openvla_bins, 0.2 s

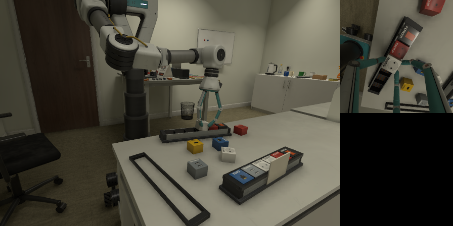R 152 46 781, -10 98 20, 27 21 -94, 43, tips 0 -42 199, 17 11 200, -18 11 199. Camera 337, 2 -96 -29

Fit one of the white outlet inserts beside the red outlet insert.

127 133 128 140 132 117 41 128 128 128 128 128 128 128 128 128
